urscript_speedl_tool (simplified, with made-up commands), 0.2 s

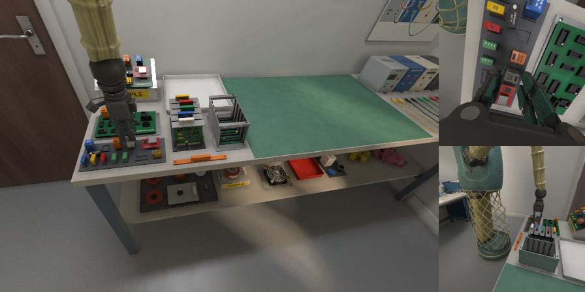R -271 508 534, 0 100 0, -23 0 97, 35. Base. Camera 580, 6 71 70, 100 -9 0

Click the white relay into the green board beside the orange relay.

speedl(in_tool([-0.004, 0.001, 0.028, 0.00, 0.00, 0.00]), a=5)
rq_move(175)
set_base([0.000, 0.000, 0.00])
